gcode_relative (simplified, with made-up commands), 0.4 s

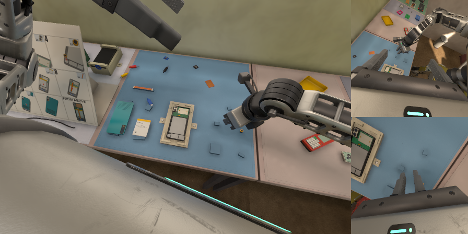R 401 -50 56, 23 23 -95, 79 -62 4, 21. L 319 117 380, 18 -78 -60, -94 -31 13, 110. Base. Head 22 60. Camera 102 25 502, 46 19 -87, 38 -93 0

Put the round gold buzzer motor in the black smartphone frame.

T1 G91 G1 X0.8 Y-44.3 Z-11.6 A1.5 B1.0 C-7.5 S21.0
